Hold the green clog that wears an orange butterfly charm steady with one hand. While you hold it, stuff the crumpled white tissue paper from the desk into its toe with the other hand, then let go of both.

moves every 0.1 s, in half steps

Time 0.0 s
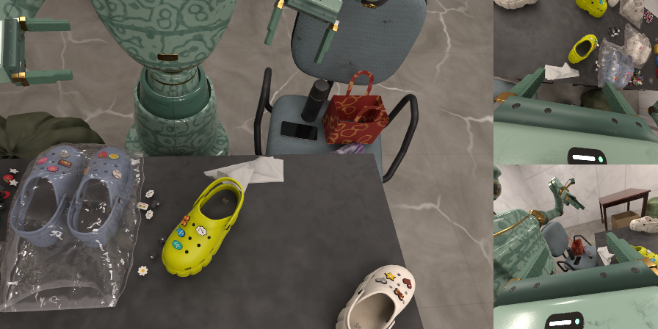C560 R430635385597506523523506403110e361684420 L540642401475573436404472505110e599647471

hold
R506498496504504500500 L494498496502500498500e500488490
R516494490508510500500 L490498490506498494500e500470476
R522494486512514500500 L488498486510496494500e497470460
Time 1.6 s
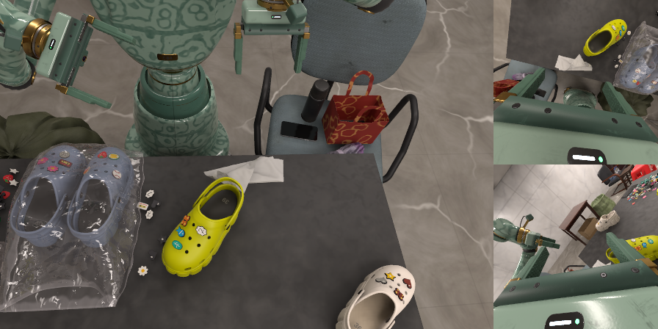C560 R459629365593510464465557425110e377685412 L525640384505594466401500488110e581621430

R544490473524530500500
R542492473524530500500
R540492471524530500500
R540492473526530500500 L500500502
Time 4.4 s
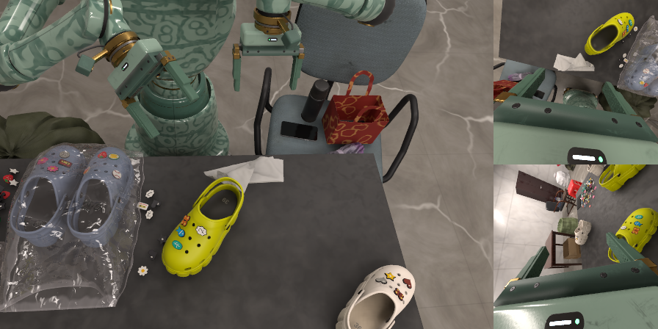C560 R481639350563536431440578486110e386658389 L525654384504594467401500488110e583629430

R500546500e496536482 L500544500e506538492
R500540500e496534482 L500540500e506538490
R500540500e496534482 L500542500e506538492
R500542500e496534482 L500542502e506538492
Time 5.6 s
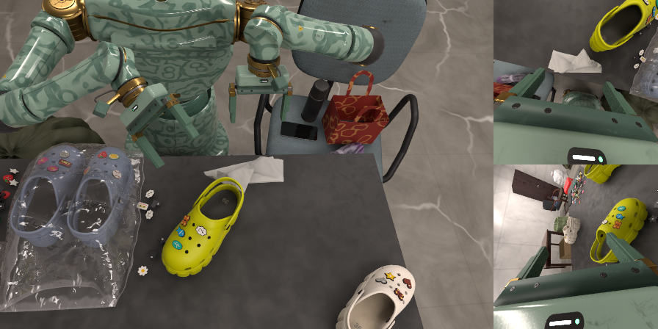C560 R481667349563536431440578486110e384680377 L525681383504594467401500488110e587653424

R500542502e498530480 L500540502e506540490
R498542502e498530480 L500542502e506542488
R498542502e498530480 L500542502e506542488
R500538502e500528480 L500540502e506538490
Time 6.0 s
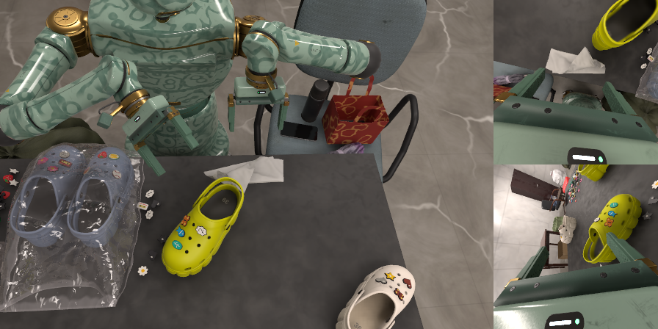C560 R481676349563536431440578486110e383686373 L525690383504594467401500489110e588662421

R500536504e500526480 L500536504498500500500e506536492
R500530506e502522480 L500530504e504532492
R500520506e502514482 L500522504e502524492
R500506504498500500500e502506490 L500510504
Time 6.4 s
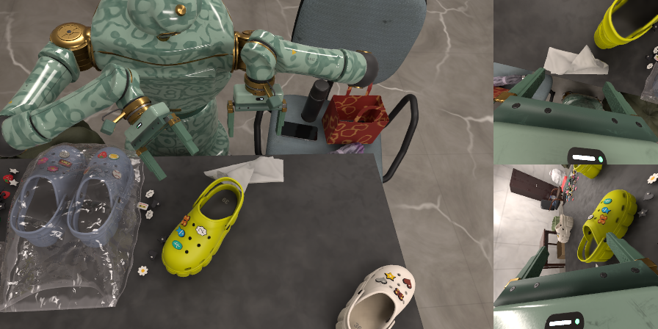C560 R481682350563536431440578486110e383691368 L525696384504594466401500489110e589668420

R500498504
L498498504
L498500502500500500500
hold
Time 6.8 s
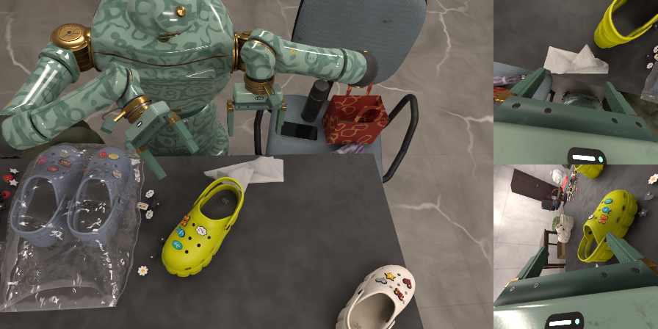C560 R481681350563536431440578486110e384691368 L525696384504594466401500488110e589668420

hold
Re494488502
Re482462508
Re474442514
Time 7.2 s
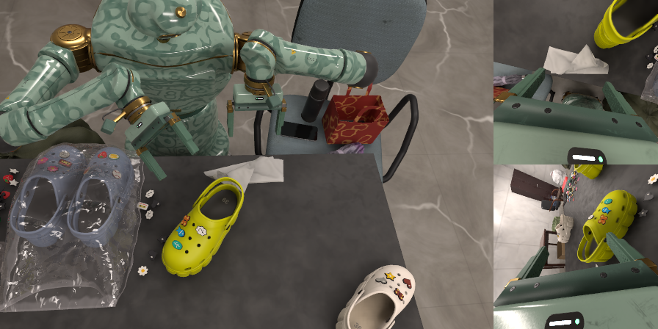C560 R481682350563535430440578486110e382687369 L525696384504594466401500489110e589668419

Re474432520
Re476434522
R498502502e480432526
Re486446522
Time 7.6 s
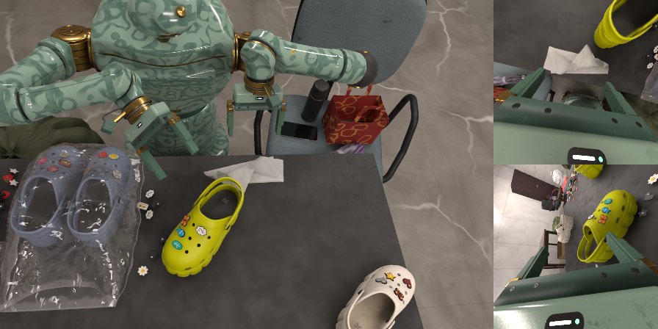C560 R481682350563535430440578485110e377673373 L525696384504594466401500489110e589668419

hold
hold
hold
R496514478514502506500 L500532492
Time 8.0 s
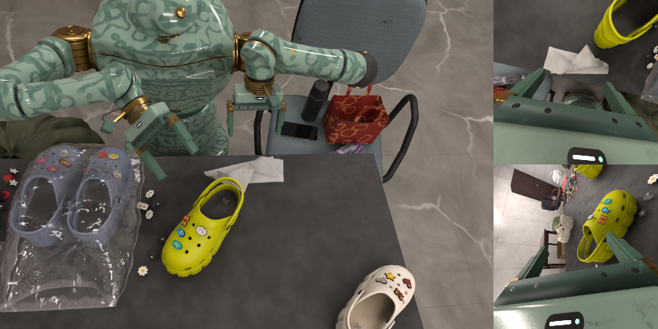C560 R481682350562536431439578486110e376670375 L525697384504594466401500488110e589668419

R495528456528506512500 L500566480
R493536444534508515500 L500582474500502500500
R493534448534508515500 L500580476
R491532450532508514500 L500578478498502500500
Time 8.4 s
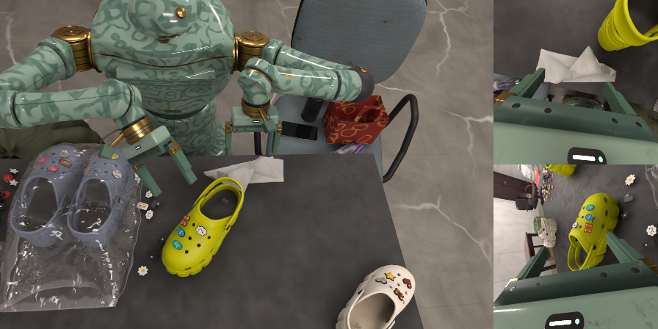C560 R480689339554558439431572508110e379671373 L525714379504594466401500489110e590679416

R491534450532508514500 L500576478
R491534448534510513500 L500570478500502502500
R493532450534510513500 L500560482
R493530450532508514500 L500552484
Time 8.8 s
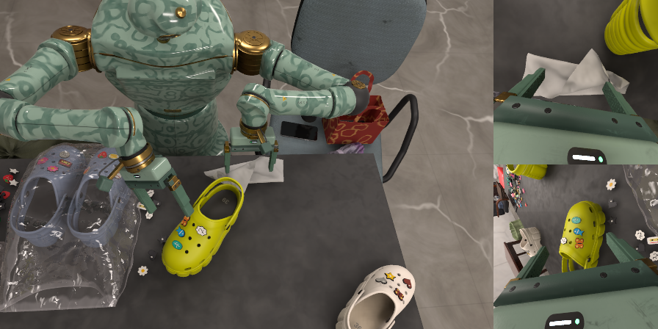C560 R478696327544577453426560530110e385672371 L526728374503594466400500490110e591690414

R491530450532508514500 L500542486
R489530450532510514500 L500524492
R491530450532510512500
R491530450532508512500
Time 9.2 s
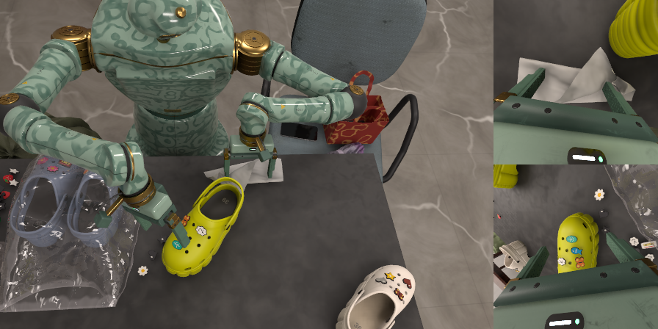C560 R476703317533590471423543547110e396672369 L526733372503594466400500490110e591694414

R491528454530508512500
R494514472518506508500
R498502490
hold
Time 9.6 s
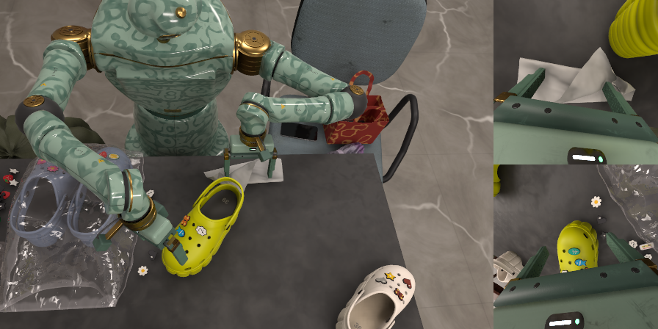C560 R476706311528594481423534553110e408672369 L526733372503594466400500490110e591694414

L500500502500500500490
L500500502500500500490
L500498502500500500490
L500498500500500498490
